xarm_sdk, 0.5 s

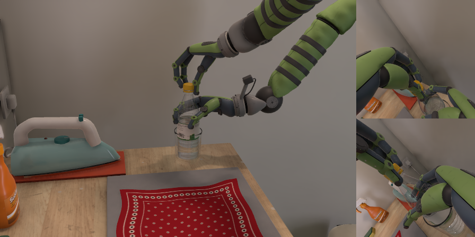R 744 135 133, 23 94 -26, 97 -24 0, 49, tips 15 8 148, 23 72 143, 5 72 145. L 748 99 222, 33 5 -94, -93 -13 -34, 25, tips 15 -24 147, 24 -61 144, 6 -67 145. Camera 187 957 543, 53 -76 -38, -81 -58 1
right.set_servo_cartesian([743.7, 135.1, 133.4, 179.0, -75.2, 77.1])
right.set_gripper_position(354)
right.move_thumb(15.4, 7.6, 147.7)
right.move_index(23.1, 71.6, 143.5)
right.move_middle(5.4, 71.9, 144.9)
left.set_servo_cartesian([747.6, 99.2, 221.7, -160.3, 0.0, -82.2])
left.set_gripper_position(177)
left.move_thumb(15.3, -24.4, 146.9)
left.move_index(23.8, -61.3, 143.5)
left.move_middle(5.8, -66.5, 144.6)

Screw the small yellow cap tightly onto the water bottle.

right.set_servo_cartesian([743.4, 135.1, 133.2, 179.6, -75.2, 76.6])
right.set_gripper_position(248)
right.move_thumb(16.4, 25.6, 148.7)
right.move_index(20.9, 54.3, 139.9)
right.move_middle(6.0, 65.2, 142.6)
left.set_servo_cartesian([745.9, 99.4, 217.4, -160.2, -0.2, -107.2])
left.set_gripper_position(0)
left.move_thumb(16.6, -52.5, 144.3)
left.move_index(20.8, -43.3, 136.5)
left.move_middle(5.4, -52.1, 137.7)
